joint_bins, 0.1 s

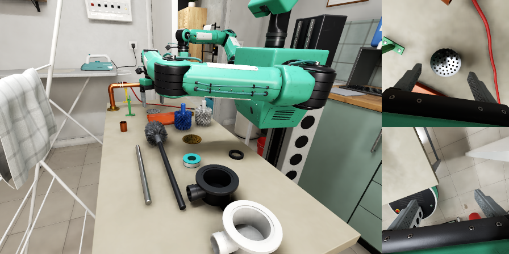R joints 26 113 -13 127 -65 89 -151, 355 -456 972, 0 0 -100, 0 -100 0, 110. L joints 92 -5 -86 78 -89 94 -154, 538 -169 866, 0 0 -100, -83 -56 0, 90. Torso joints 474. Camera 511 723 1139, -17 -89 -41, -99 17 3

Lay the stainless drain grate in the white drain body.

128 128 128 128 128 128 128 255 126 128 126 128 126 126 128 209 128
